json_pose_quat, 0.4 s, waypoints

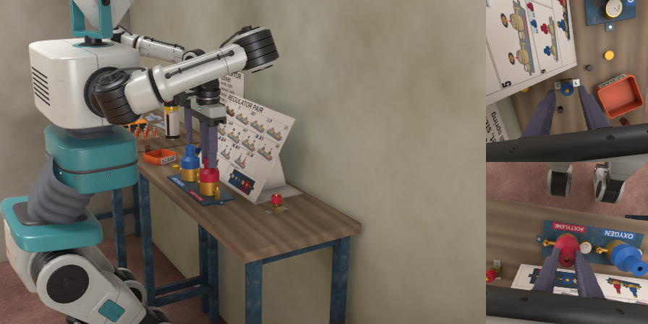R 346 -66 102, 0 0 -100, 3 100 0, 28. L 458 242 73, 0 0 -100, -100 2 0, 43. Base. Camera -354 -1477 629, 47 82 -32, 87 -50 0
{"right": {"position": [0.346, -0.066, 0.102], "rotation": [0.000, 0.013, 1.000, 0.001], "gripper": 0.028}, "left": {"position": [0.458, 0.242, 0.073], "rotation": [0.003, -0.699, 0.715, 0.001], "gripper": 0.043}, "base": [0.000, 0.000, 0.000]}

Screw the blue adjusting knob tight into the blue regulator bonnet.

{"right": {"position": [0.346, -0.067, 0.102], "rotation": [0.001, 0.281, 0.960, 0.002], "gripper": 0.021}}
